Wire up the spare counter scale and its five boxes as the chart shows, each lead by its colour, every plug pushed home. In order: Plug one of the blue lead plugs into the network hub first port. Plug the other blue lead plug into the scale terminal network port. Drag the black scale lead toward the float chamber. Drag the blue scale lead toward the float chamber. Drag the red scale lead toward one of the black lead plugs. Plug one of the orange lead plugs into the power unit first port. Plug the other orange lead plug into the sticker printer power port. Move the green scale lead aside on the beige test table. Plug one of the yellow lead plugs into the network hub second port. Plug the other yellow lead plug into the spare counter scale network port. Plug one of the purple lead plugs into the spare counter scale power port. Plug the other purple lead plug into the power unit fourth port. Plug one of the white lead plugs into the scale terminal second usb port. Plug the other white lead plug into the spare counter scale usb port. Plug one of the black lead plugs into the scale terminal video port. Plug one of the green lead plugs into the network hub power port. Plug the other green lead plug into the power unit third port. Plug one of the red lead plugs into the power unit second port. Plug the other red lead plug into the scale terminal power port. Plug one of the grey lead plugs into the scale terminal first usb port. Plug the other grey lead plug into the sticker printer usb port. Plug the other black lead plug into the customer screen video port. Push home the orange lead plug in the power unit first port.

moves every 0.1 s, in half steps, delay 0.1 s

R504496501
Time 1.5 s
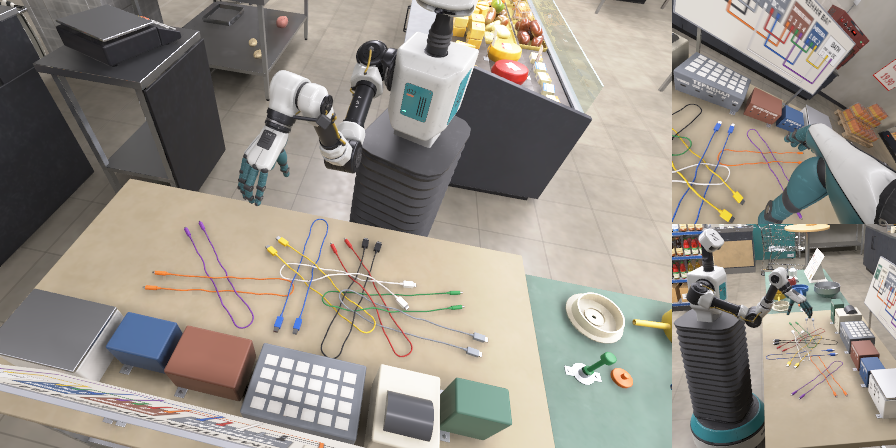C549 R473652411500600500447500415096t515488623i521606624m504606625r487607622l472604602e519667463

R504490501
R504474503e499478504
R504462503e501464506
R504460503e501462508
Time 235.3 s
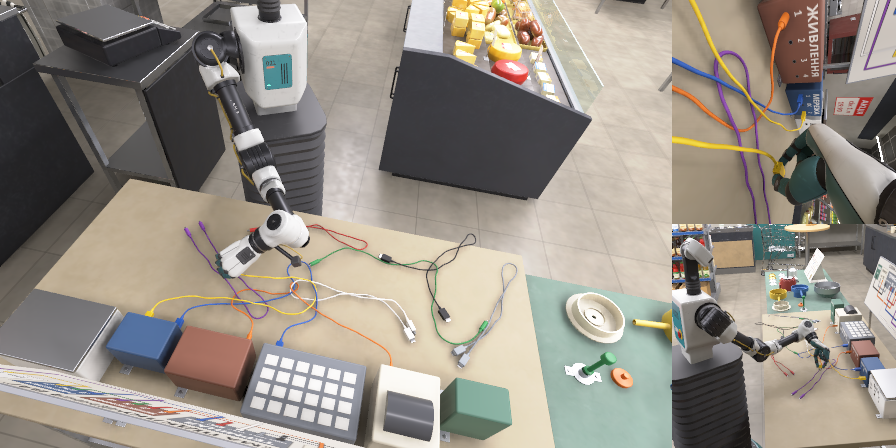C549 R441714395439571535450500413005t515532624i516560625m506545563r490542557l478542552e457683474

hold
R491502495500500500500
hold
hold
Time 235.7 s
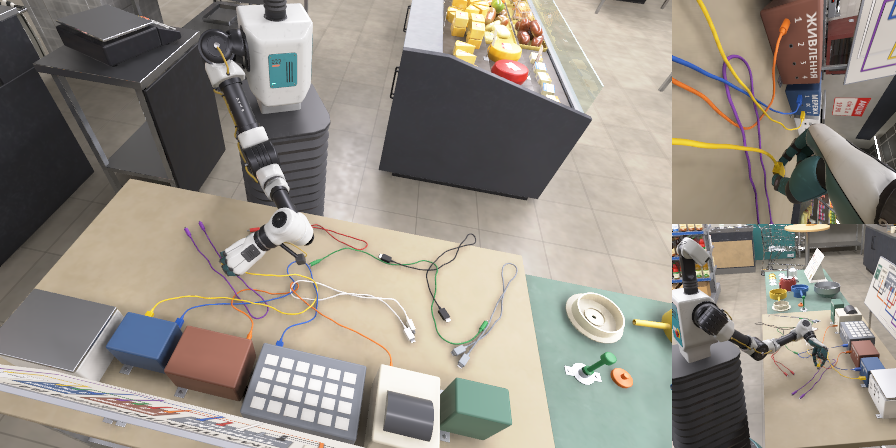C549 R442714395439571535450500413006t515532624i516560625m506545563r490543556l478542551e456683473

R503494505
hold
hold
hold
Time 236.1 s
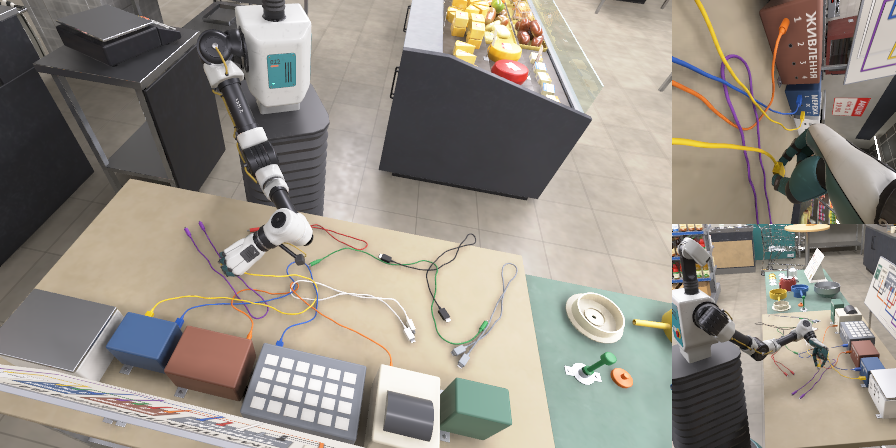C549 R442714395439571535450500413006t515532624i516560625m506545563r490543556l478542551e457683474

hold
hold
R499486480500490500500t502509497i501492497
R494474457500480500500t502512496i502488496
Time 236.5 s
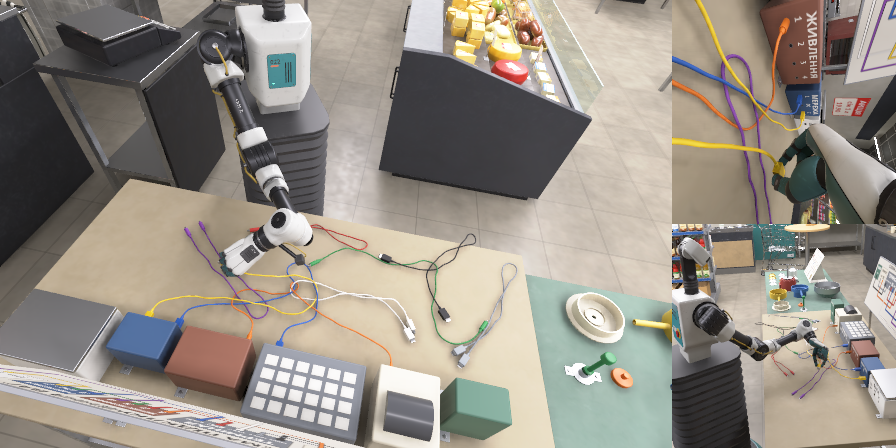C549 R442714394439571535451500413006t515532624i516560625m506545563r490543556l478542551e456683473

R486466441500472500500t502513496
R478464440500468500500t501514496i502487496
R468462441498464500500t502516495i503484495
R461464448498462500500t502519493i503481493
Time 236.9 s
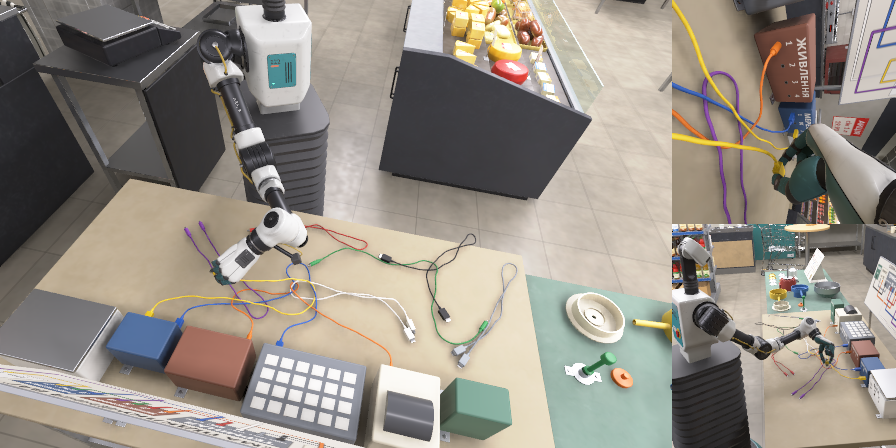C549 R439709383433571524466501406005t515533624i516560625m506545563r490543556l478542551e454681470

R455468459498460500500t503522492i504478491
R450470467498460500500t503525490i504476489m500500499
R443474476500462500500t503527489i503473487
R438476481500462500500t505527488i500472485
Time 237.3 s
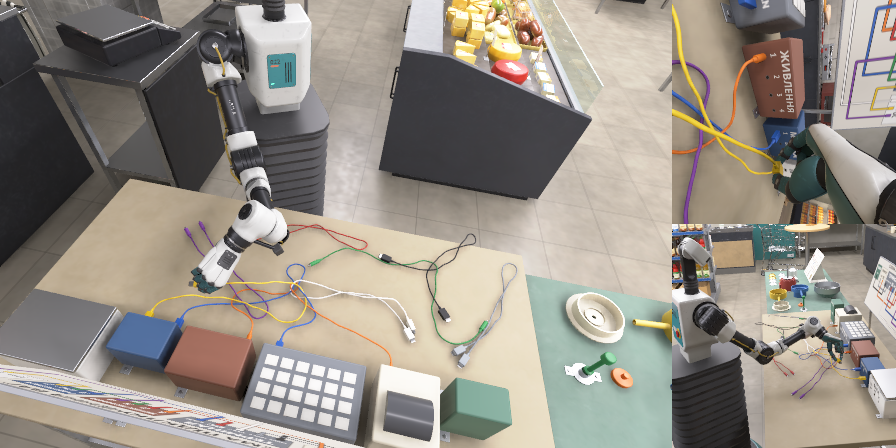C549 R428702372430571502497500400003t513534624i520559626m506545563r490543556l478542551e443686470

R435480489500462500500t507527488i502472486
R432482494498462500500t508528488i504472487l500500499
R429484500498462500500
R427488504500462500500
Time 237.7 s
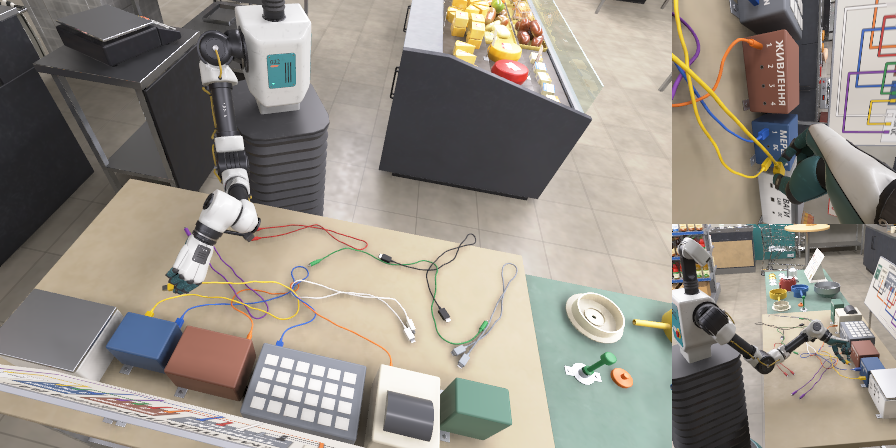C549 R414699369432571483524500403003t515534624i517559626m506545562r490543556l478542551e427692473

R426492506500462500500
R426496508500462500500
R428500512500462500500
R429502514500460500500
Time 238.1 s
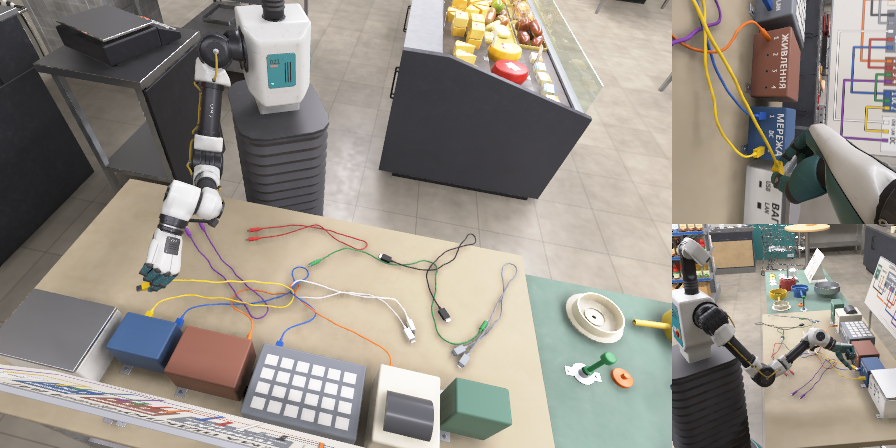C549 R401698369437571467546500411003t517534624i516559626m506545562r490543556l478542551e410693477

R431506515500462498500t502528488
R433510515500462498500
R436514513500462498500
R440518512500460498500
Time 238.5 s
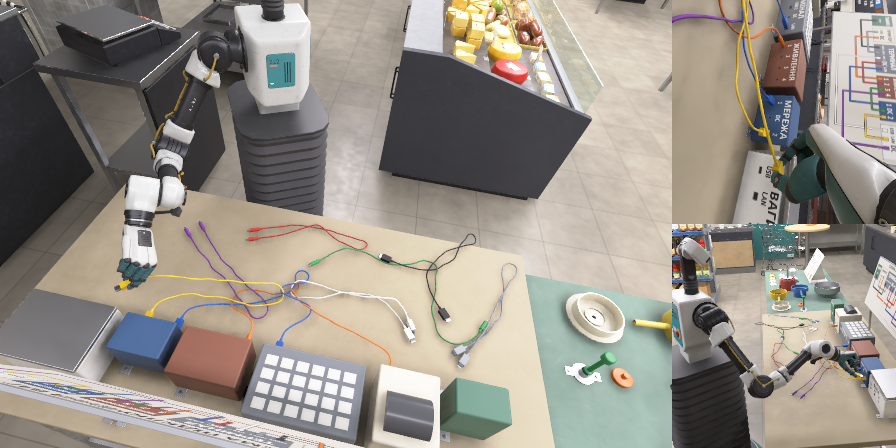C549 R387700371449571451569500428003t518534624i516559626m506545562r490543556l478542551e380686485

R444522510500462498500
R449528507500462500500
R453532503500462500500
R458534498500464498500t501527488i505471486
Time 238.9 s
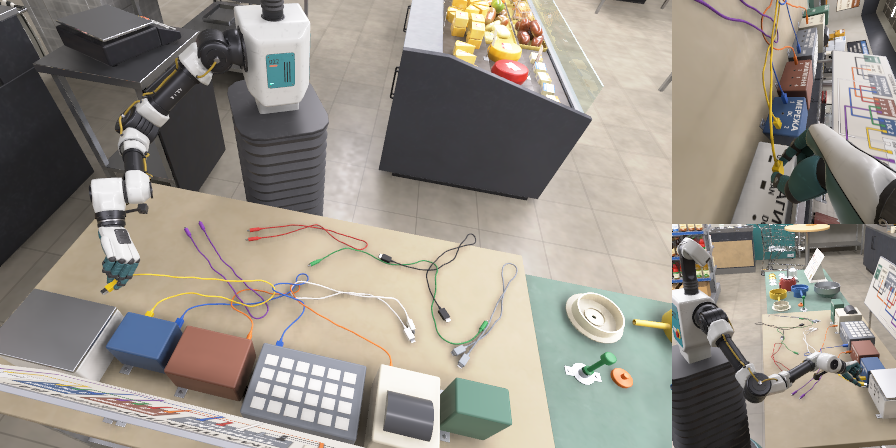C549 R375706372466571438588501453003t518534624i516559626m506545562r490543556l478542551e359668491

R468532496500468498500
R481530493500470500500
R491524493500474500500t500524490i504474488
R499516496500482500500t500521492i504477490r500501499
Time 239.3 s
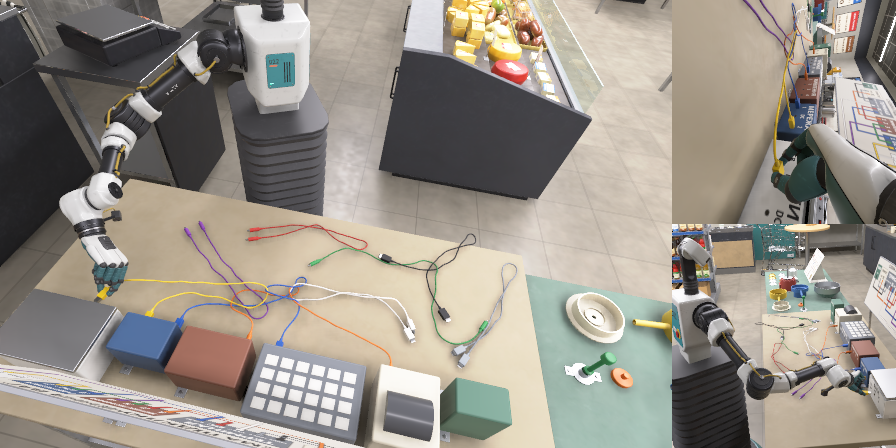C549 R369713371481571432596500474003t517534624i516560626m506545562r490543556l478542551e360666486

R502506498500490500500t499513496i502485494
Rt499511497i502486495
R502496502
Rt499512496
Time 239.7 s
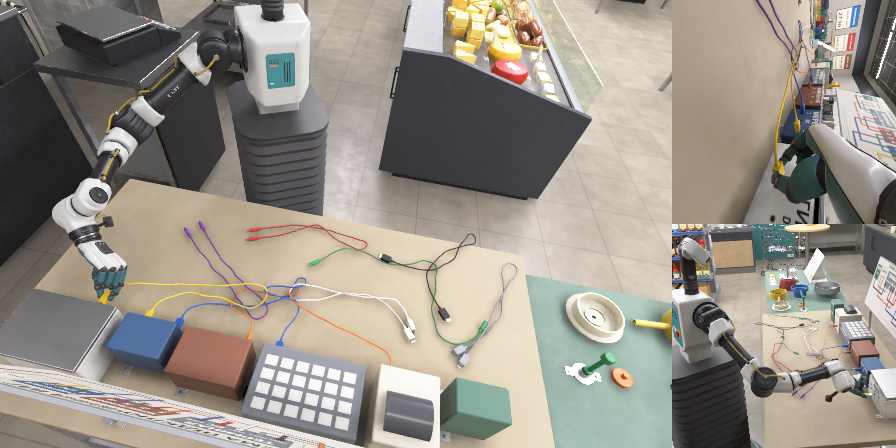C549 R369715370486571431598500480004t516533624i516560626m506545562r490543555l478542550e361667484

hold
R501496494
R502496488
R502496486
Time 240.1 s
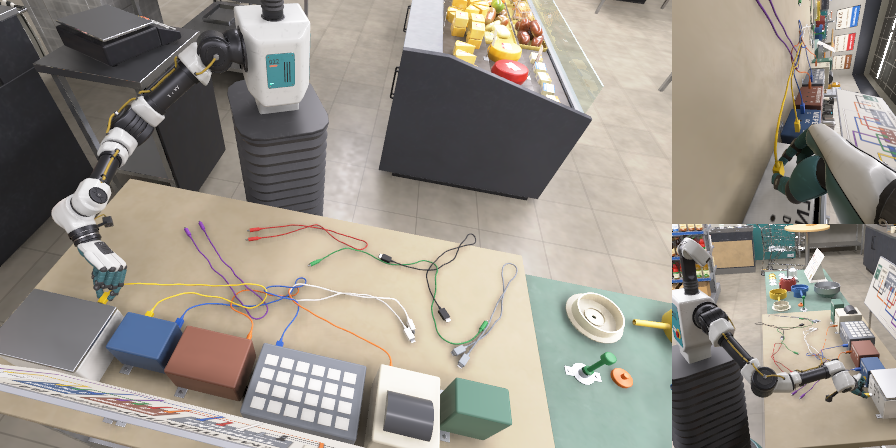C549 R368715369486571431598500480004t516533624i516560626m506545562r490543555l478542550e362667484

R501496490
R501494492
R499494494
R499496494
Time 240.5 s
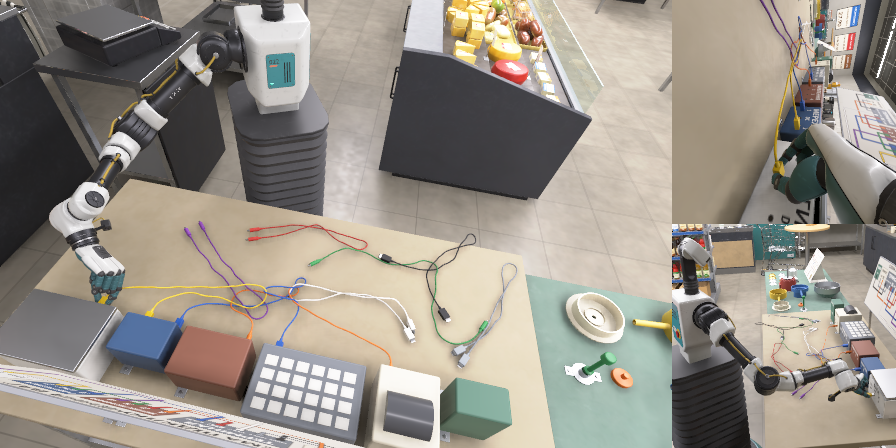C549 R368715366486571431598500480004t516533624i516560626m506545562r490543555l478542550e365668480

R499496494t500514496i503484495
Rt500517494i503481493
Rt499519493i503479491
Rt500522491i504476489
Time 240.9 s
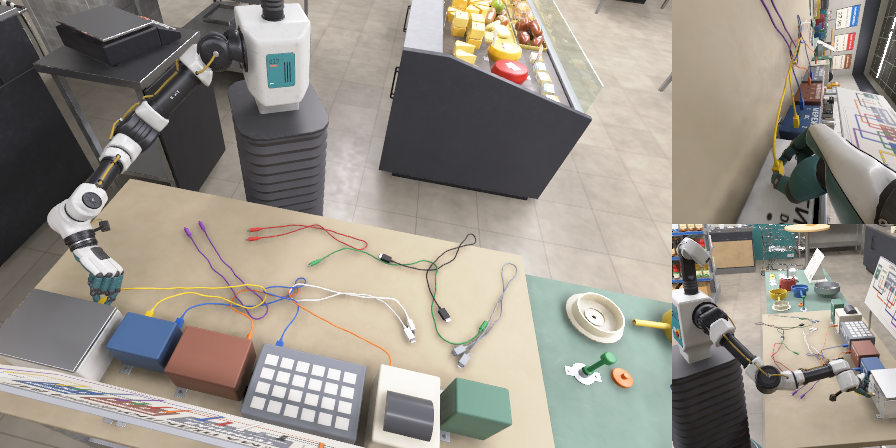C549 R368715365486571431598500480004t517534624i517560626m506545562r490543555l478542550e366668479

Rt500524490i505473488
Rt501527488i506471486
hold
Rt500526489
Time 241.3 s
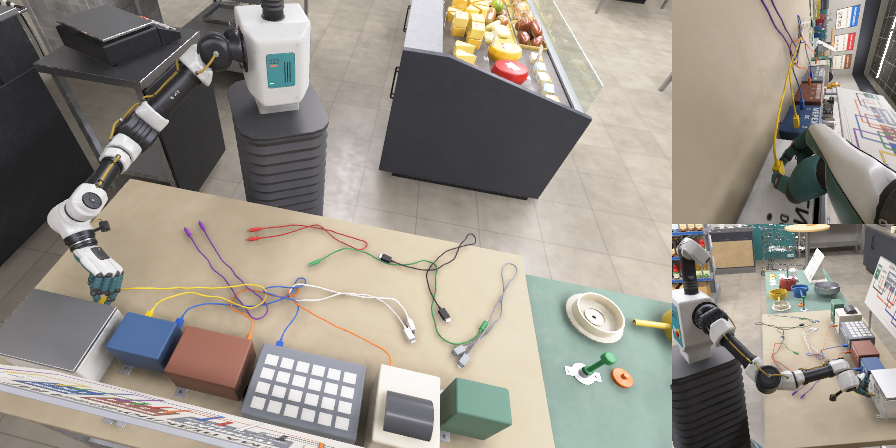C549 R368715365486571431598500480003t517534624i516560626m506545562r490543555l478542550e366668479

R496498497t501532484i507465480
R493500495t502534483i508463479
R489500490
R488496486
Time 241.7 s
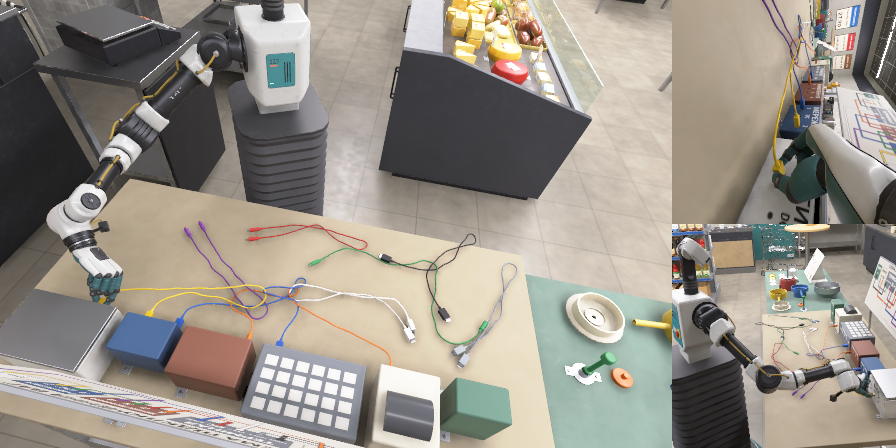C549 R368716365486571431598500480003t516535623i516560626m506545562r490543555l478542550e367668478

R486496482
R487496480
R487498480t503534483
R486500482
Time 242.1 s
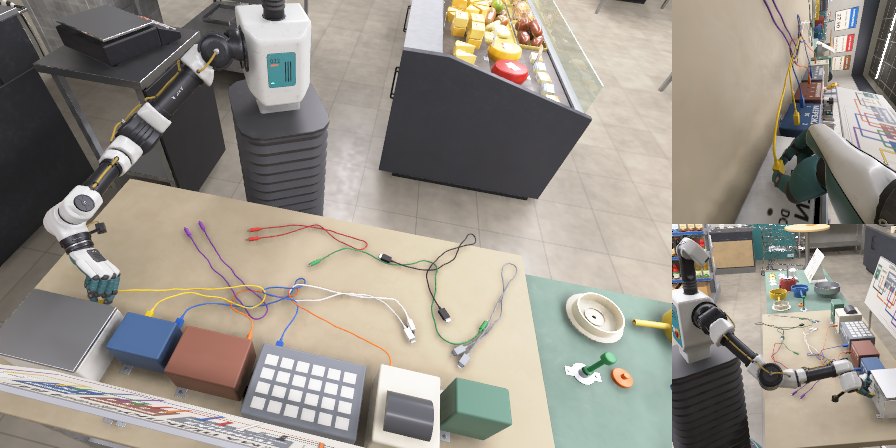C549 R367715363487571431598499481002t517536623i516561626m506545562r490543555l478542550e370668474

hold
hold
hold
hold
R492498485
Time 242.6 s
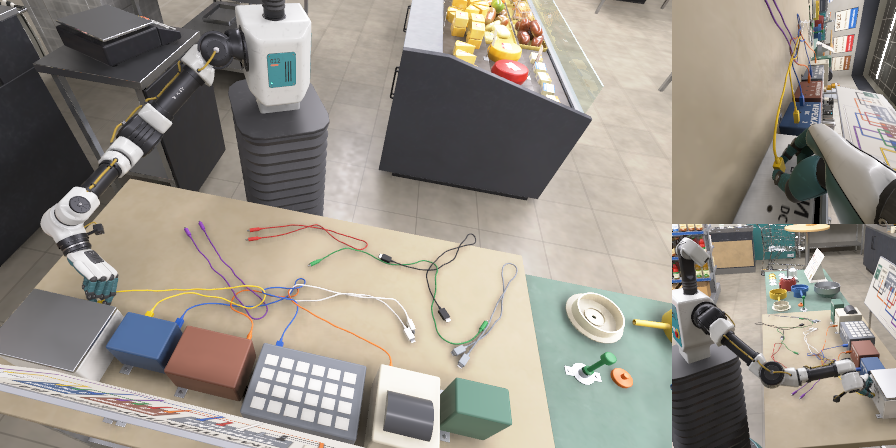C549 R366715363487571431598499481001t518538622i516563626m506545562r490543555l478542550e371668473

hold
hold
hold
R496498499
R503496510
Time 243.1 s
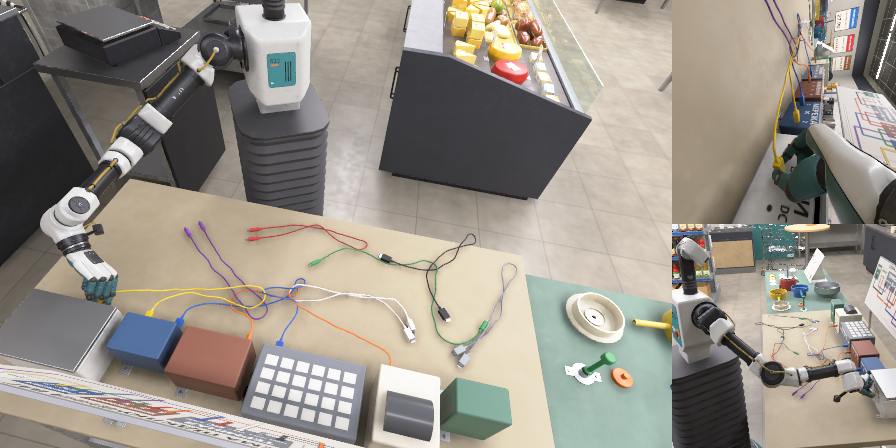C549 R366715362487572431598499481001t518538622i516563626m506545562r490543555l478542550e371668472

R503496510
R503496508
hold
hold
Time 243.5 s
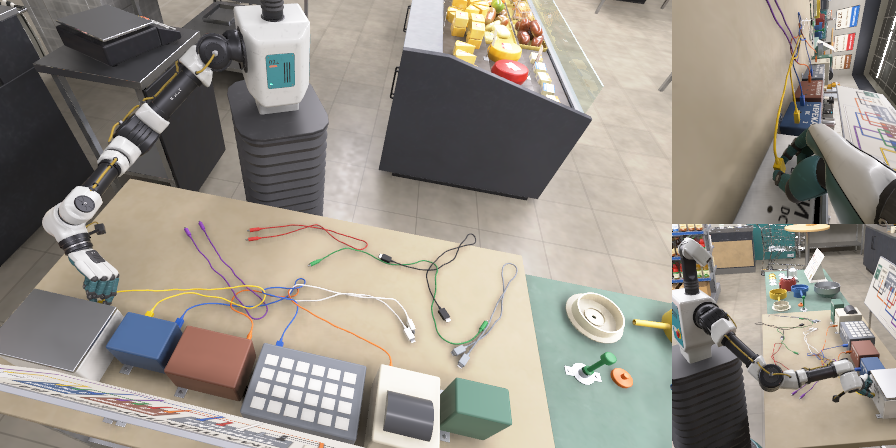C549 R366715363486571431598500480001t517538623i515563626m506545562r490543555l478542550e368668476

R501496504t502517493i504478492
Rt501500500i500500501
R502486516t500498500i500502500
R504474531t500496500i500504499
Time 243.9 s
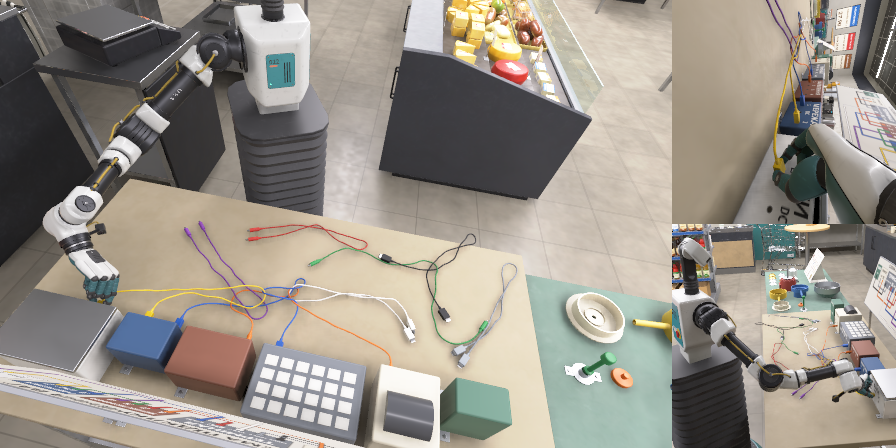C549 R366715363486571431598500480003t517537623i515564627m506545562r490543555l478542550e368668476

R507458549t500491500i500506498m500500502r500499502l500499501
R511452564t499491501m500497504r500496504l500499503
R515454565t499493501i500502500m500499508r500499505l501498506
R515462555t499496501m500499507r500499503
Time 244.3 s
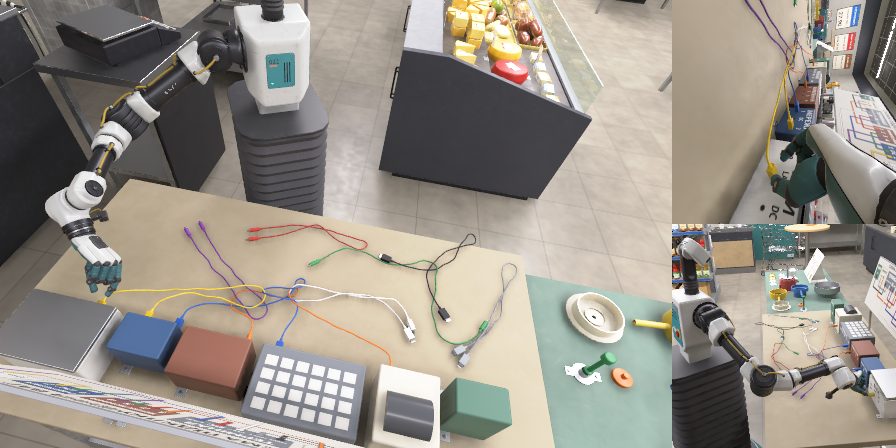C549 R368708374485571431598500480014t516528623i515571625m506543565r490541558l478540552e352655490

R512476532i500498500m500500506r500500506l501500502
R506490513m500500502r500499505l500500502
Rt499500500m500500502
Rm500500502r500500502
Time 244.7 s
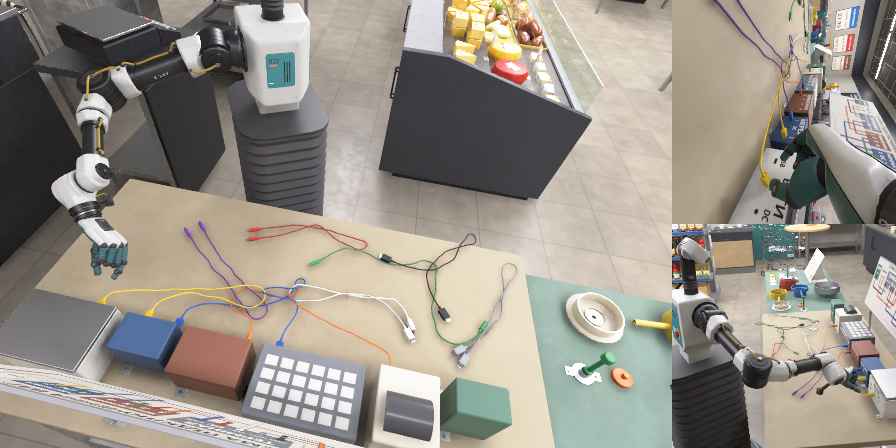C549 R369704379486571431598500480016t516525624i515569625m506543572r490540564l478540556e347643491

Rl501500502
Rm500501502
Rt500499501i500501501m500501501
Rt500491502i499510502
Rt500478502i499523502
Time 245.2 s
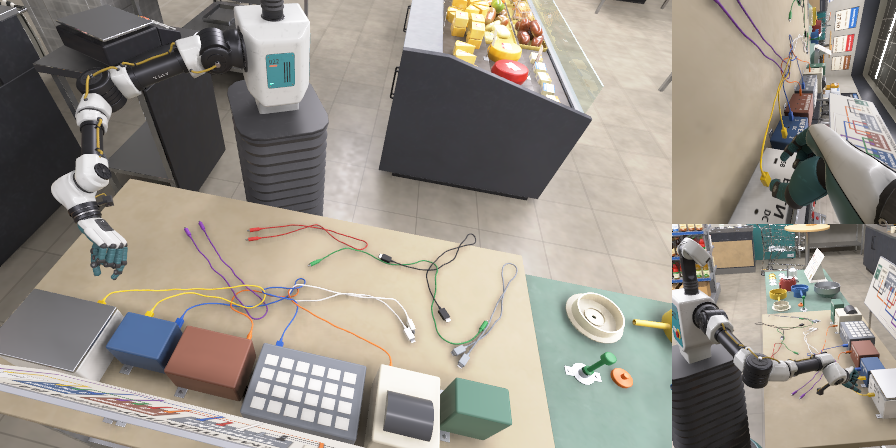C549 R369704379486571431598500480018t515524625i515570626m506543574r490540566l479539559e347643491

Rt500469499i500530498
Rt500472497i501525496
hold
hold
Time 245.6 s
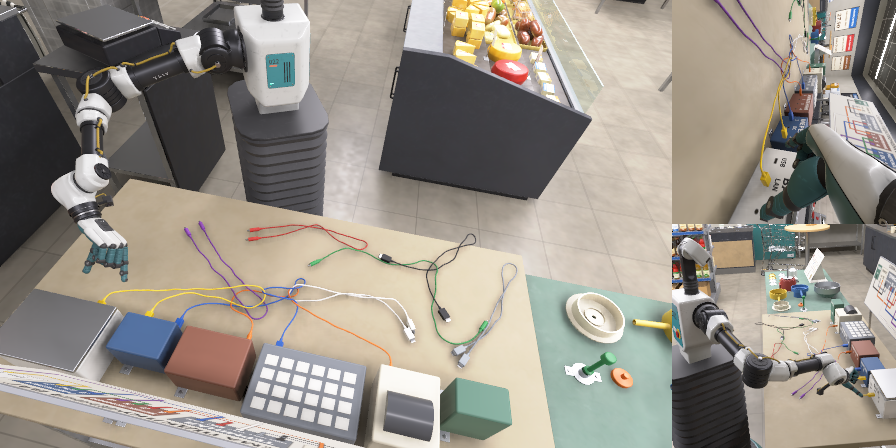C549 R369704379486571431598500480065t515492624i515601625m506544574r490540566l479539559e347643491

hold
hold
hold
R502496502502508498500t500515501i500488501
R499498504504518499500t500517500
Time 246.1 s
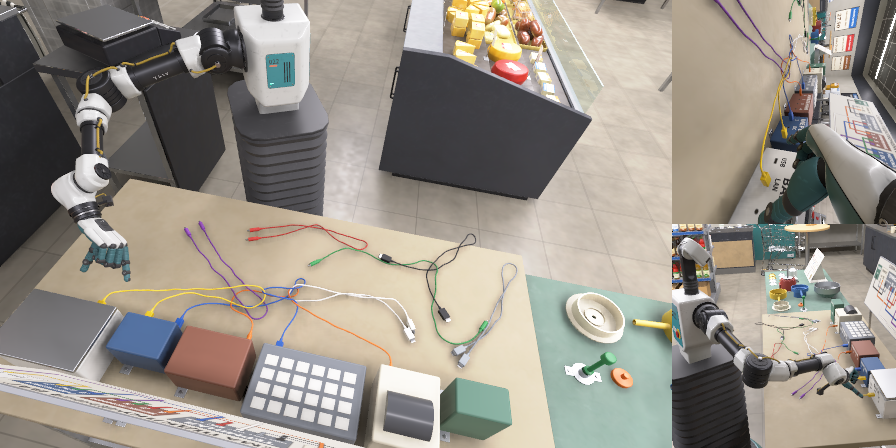C549 R369704379485571432598500478067t515491624i515602625m506544574r490540566l479539559e347643492

R501498504504524501500t500515497i500488500
R505498507504526501500t500510491i500488488
R509496507504528499500t501511484i501486482
R511498510505530497500t501510486i501489484
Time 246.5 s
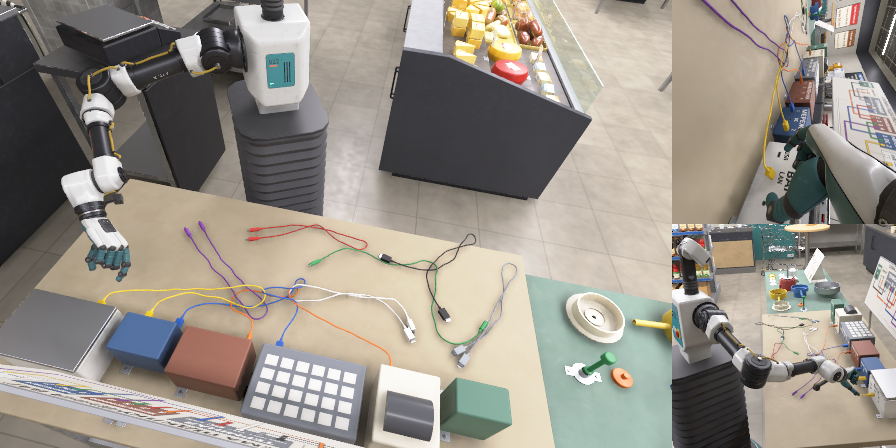C549 R369705380475573437593500463040t515509618i515584619m506544574r490540566l479539559e347643493

R512500512505532497500t501511491i501490493
R512500514505536497500t501510497i501489499
R514498514505538497500t501512499i501488500
R516500516505538497500i501495500
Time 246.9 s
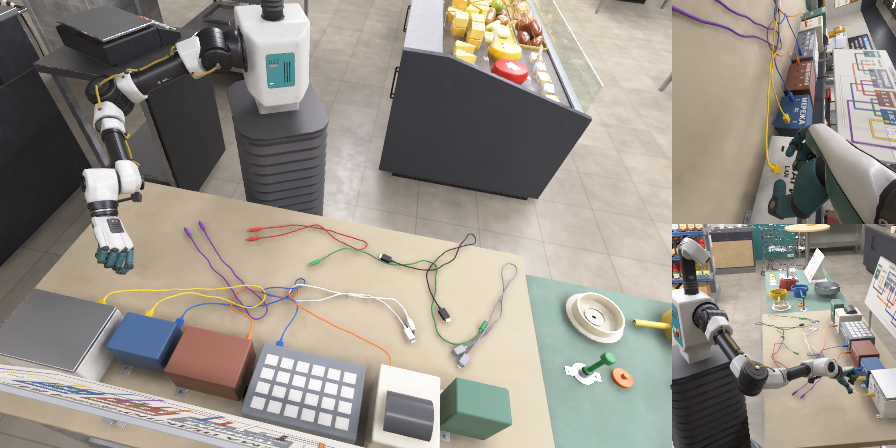C549 R371706383462577449580500440016t517524607i517568608m506544574r490540566l479539559e349654497

R516500518503538496500i501495500
R517502521503538496500t500503500
R517502521505538497500t500496500i501496499m500500499
R519504521505538495500i500499500m499500500
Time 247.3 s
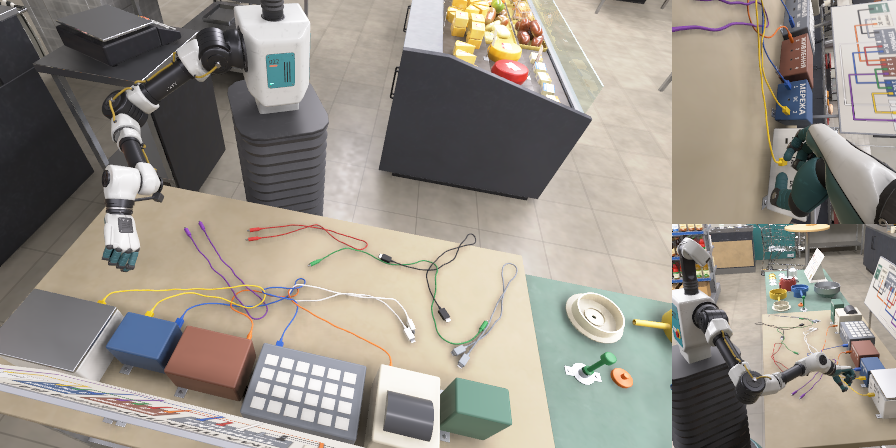C549 R373707387453579461563499423008t517530606i518563608m506544574r490540566l479539559e353663499

R521504523505538495500t500501499i500498499
R523504523503538494500t501510496i501492496m500500498r500500498l500500499
R521504523503538496500t500504500i499500500m501500500r500499500l500500501
R521504525503538494500t500503500i500498500r500500499l500499500
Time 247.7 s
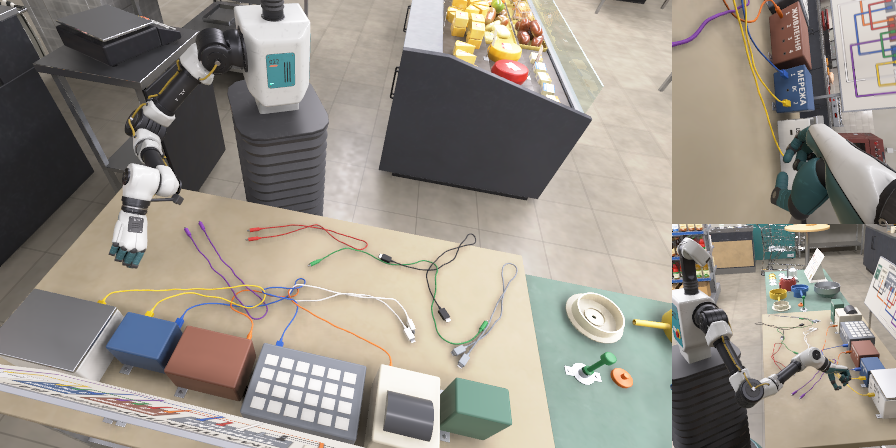C549 R377708392448583479537499407002t518533604i519558605m506543573r490540565l479539559e367681498

R523504525503538494500t500498502i499504502r500500501l500500501
R523504525503536494500t500499501
R521506523501536494500
R521506523501538494500i500501501m499500500
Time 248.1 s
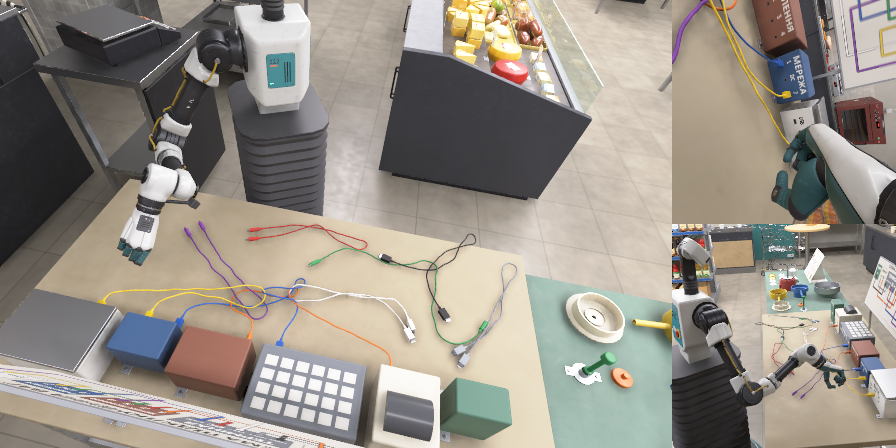C549 R382710398449586494511499401006t517532606i518562607m507543574r490540566l478539560e380691497

R521506523501538494500
R521502523501538494500
R519502523501538494500
R517502521499538494500
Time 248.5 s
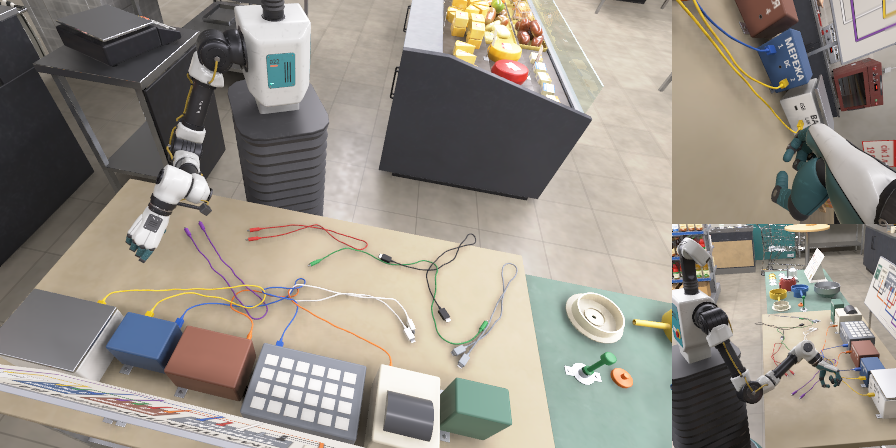C549 R386712403453588508483500401006t517532606i518562608m506543574r490540566l478539560e393697495

R516502518499538494500
R516502518499538494500
R514502516499536496500
R514502514497536495500
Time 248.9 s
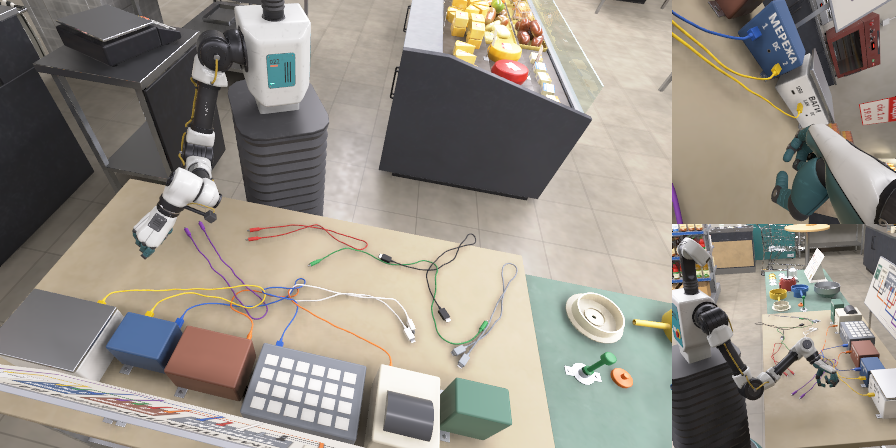C549 R389713407461590518458500409006t517532606i518562608m506543574r490540566l478539560e402699492

R510500514497538495500
R509498511497538493500
R507498509497536495500
R505498505497530495500
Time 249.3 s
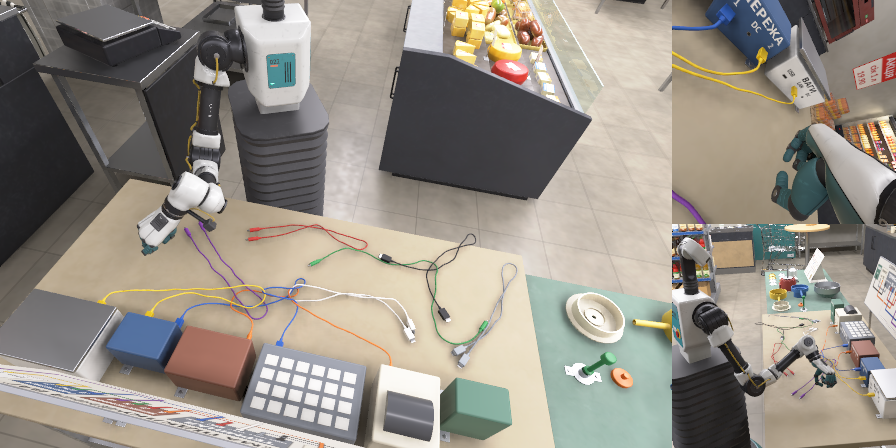C549 R391713409469592525438500422006t517532606i518562608m506543574r490540566l478539560e407699489

R503498505498524498500
hold
R502496502500504500500
hold
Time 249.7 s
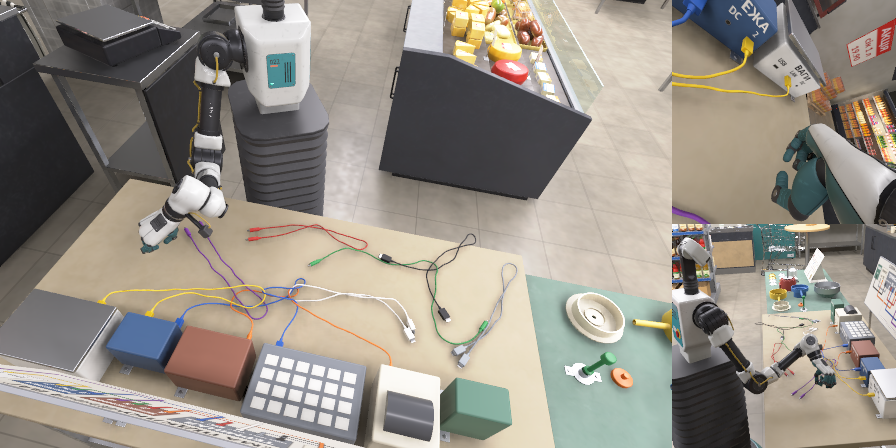C549 R392714409474593527427500431006t517532606i518562608m506543574r490540566l478539560e410698486

hold
B500502499
B499510492
B497524480
B495539469
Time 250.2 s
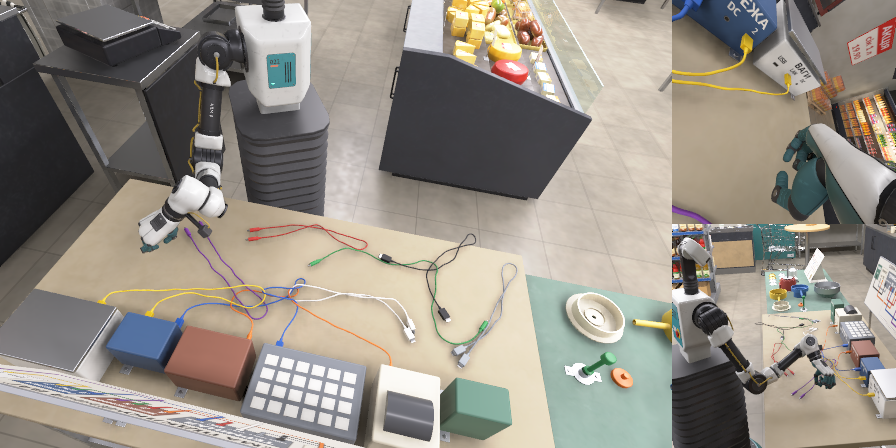C549 R391714411475593528426501432006t517532606i518562608m506543574r490540566l478539560e411698487

B494549462
B494552460
B495548462
R492502497 B496538469
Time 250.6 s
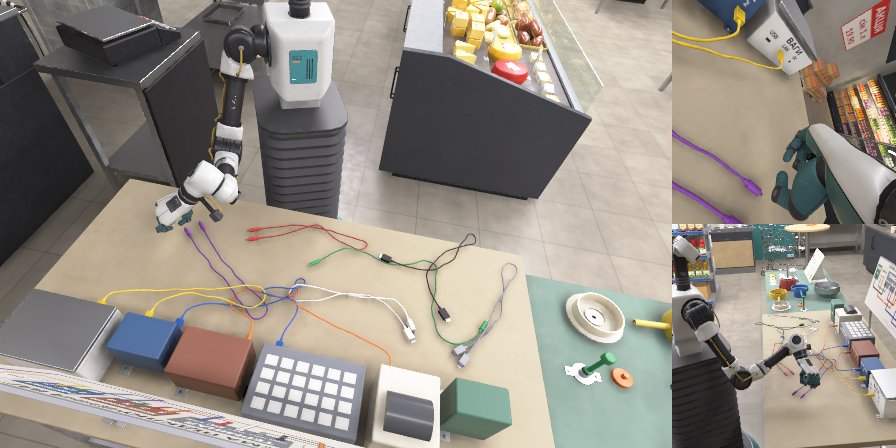C549 R399713431478593530419500442006t517532606i518562608m506543574r490540566l478539560e426698504

B497524480
hold
hold
hold
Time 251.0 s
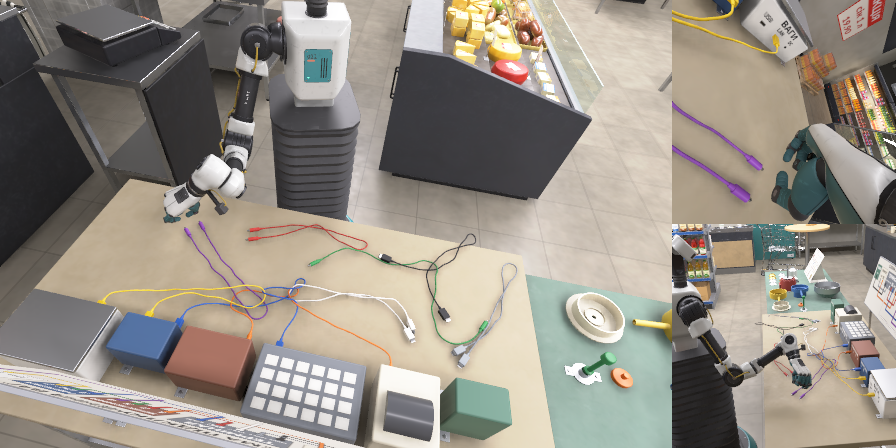C549 R399714435479593531417500445006t517532606i518562608m506543574r490540566l478539560e429698508

hold
hold
R508496503494498497500
R506502499489498492500
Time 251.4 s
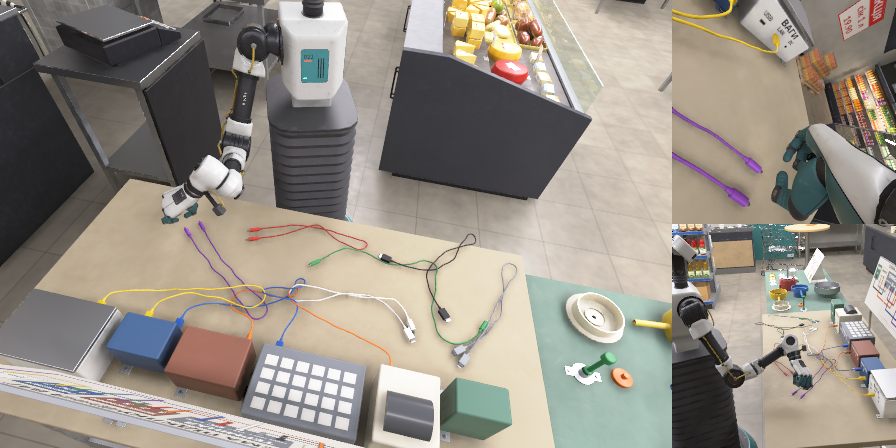C549 R399714435480593530417500444006t517532606i518562608m506543574r490540566l478539560e429698508

R507510495483498490500
R512516490480498487500
R516526488480496487500
R518532486482496487500
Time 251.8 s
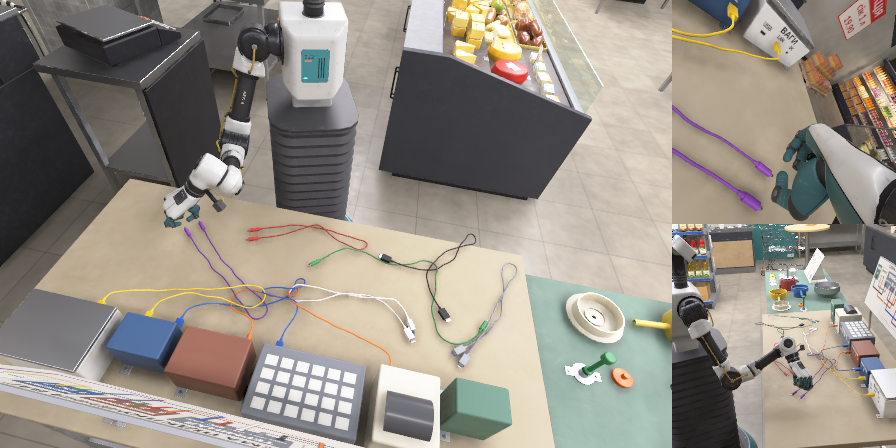C549 R401718432487598518418500443006t517532606i518562608m506543574r490540566l478539560e427699513

R518542486485496490500
R516544486489498492500
R511538491
R507526497
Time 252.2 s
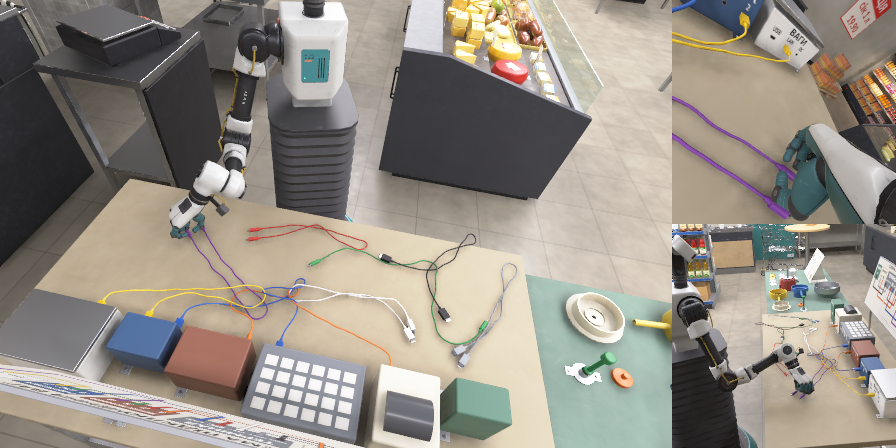C549 R404727429493599510419500441006t517532606i518562608m506543574r490540566l478539560e428701517

R502512500
R502502502
hold
hold
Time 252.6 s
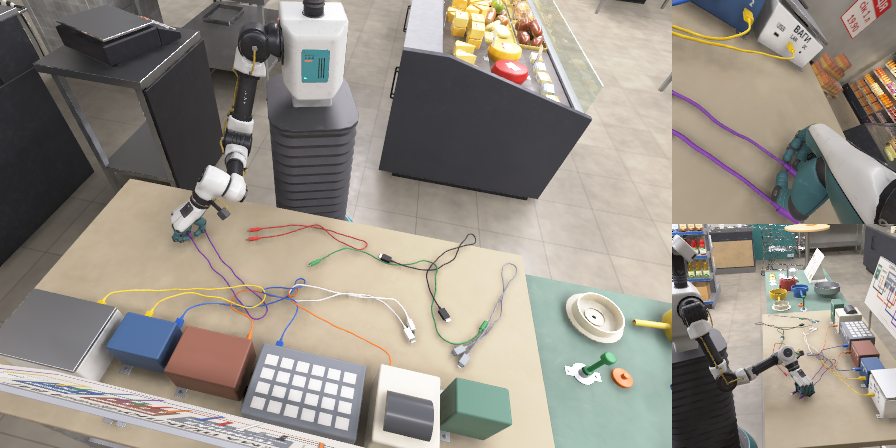C549 R404729429493599510419500441006t517532606i518562608m506543574r490540566l478539560e429701517

Rt500501501i500499500
Rt500505500i500495500
hold
Ri500495500
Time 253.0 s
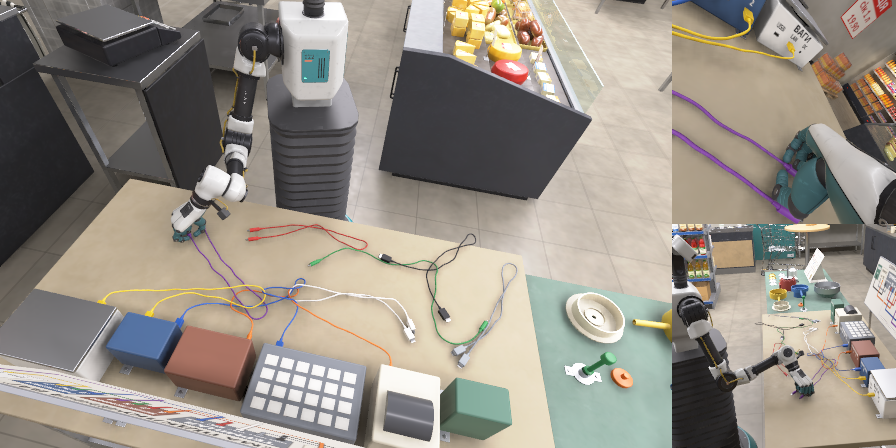C549 R404729429493599510419500441002t518535606i518559608m506543574r490540566l478539560e429701517

Ri501495500
Rt500501500i501495500
Rt500496500i501495500
Rt500500499i500498499
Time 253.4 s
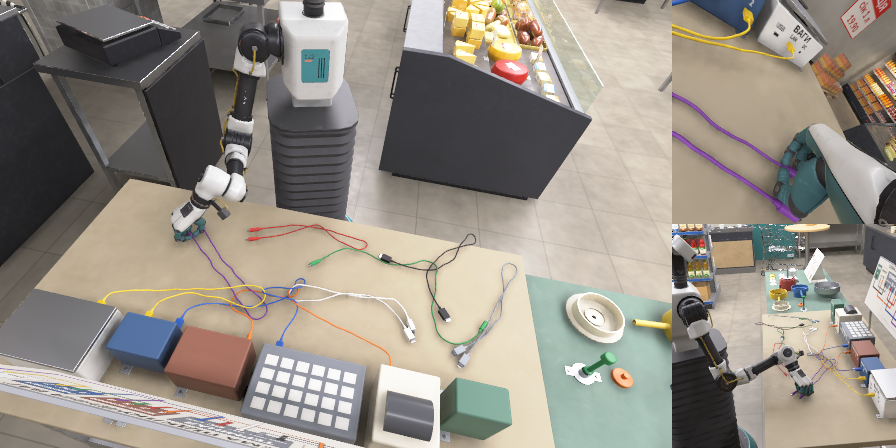C549 R404729429493599510419500441000t517537606i519555608m506543574r490540566l478539560e429701517

Rt500504498i500496498m500500498r500500498l501500498
Rt501507497i501496497m500500497r500500497
Rm500500497l501500497
R502492500m500500497r500500497
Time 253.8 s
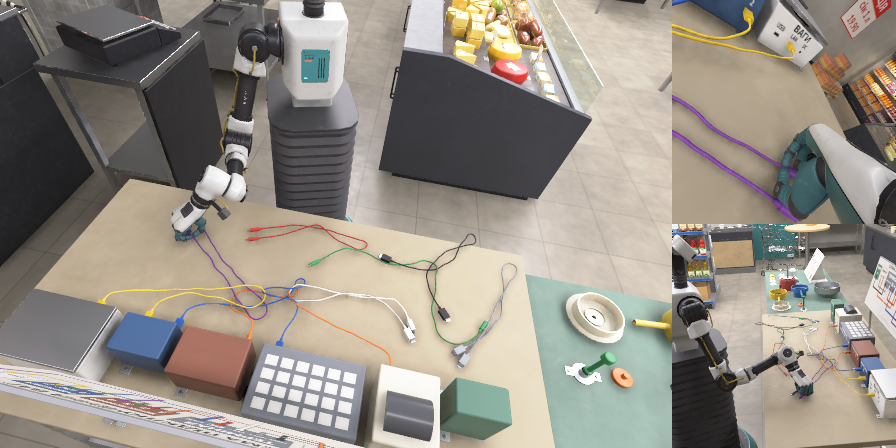C549 R405729429493599510419500441000t518537605i520553607m506543571r490540564l479539557e429701517

R502482500m500500497r500500497l501500497
R502468500m500500497r500500497
R500456500m500500497r500500497l500500498
R500452500m500500497r500500497l500500498
